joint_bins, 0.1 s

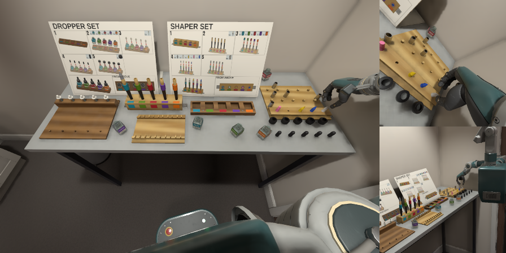R joints 78 104 -90 84 89 -42 -11, 382 -678 79, -6 -19 -98, 98 -19 -2, 23, tips 15 28 125, 24 66 126, 6 66 125, -10 40 66, -21 39 60. Torso joints 644. Base. Camera 119 -25 533, 54 -13 -83, -25 -97 0

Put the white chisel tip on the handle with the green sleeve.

128 128 127 126 130 129 126 61 128 128 128 128 128 128 128 128 128 128 128 128 128 128 128 128 128 128 128
